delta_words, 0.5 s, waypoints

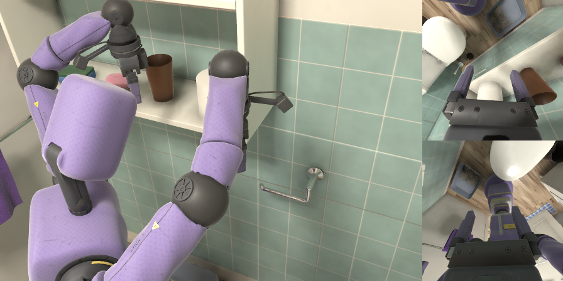R 7 503 619, 0 100 0, 30 0 -95, 68. L -207 469 824, 0 100 0, -31 0 95, 68. Camera 1542, -4 60 80, 100 7 0

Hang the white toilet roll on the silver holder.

R down 1 L right 31 up 1 away 18 tipaway 12 cw 29 tipright 5
